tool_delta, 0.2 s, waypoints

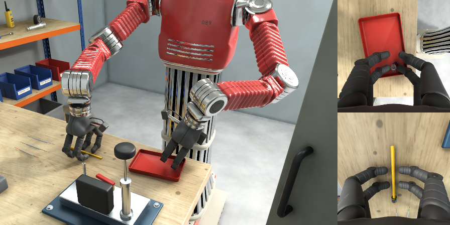R -233 540 722, 0 100 -1, -39 -1 -92, 19, tips 18 -18 130, 18 16 130, -18 16 130, -18 -16 130. L 38 510 680, -32 93 15, 43 0 90, 17, tips 18 17 145, 18 -16 145, -18 -16 145, -18 16 145. Camera 537, 2 46 89, 100 -5 0

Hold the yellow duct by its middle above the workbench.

R500500503500500500498t500501501i500499500m500499500r500501500 L500500501500500500494t500496499i500506498m500506498r500495498
